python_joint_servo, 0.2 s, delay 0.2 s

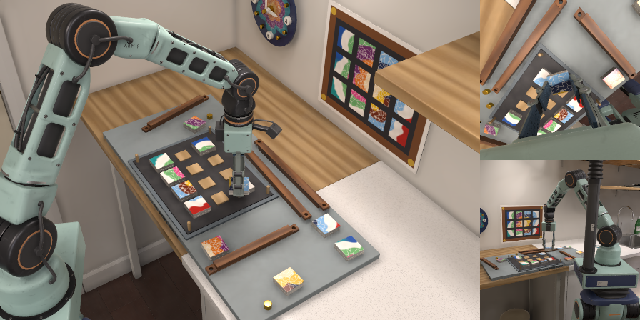R joints -50 34 -22 97 15 52 32, 457 283 97, 0 -1 -100, -17 -98 1, 47. Torso joints 417. Base. Camera 324 -676 1000, 11 75 -65, 99 -14 0
arm.servo_j([-0.880, 0.586, -0.392, 1.694, 0.261, 0.916, 0.561])
arm.gripper.move(0.047)
torso.move(0.417)
base.move(0.000, 0.000, 0.000)

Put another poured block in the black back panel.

arm.servo_j([-0.890, 0.676, -0.231, 1.520, 0.178, 0.960, 0.242])
arm.gripper.move(0.041)
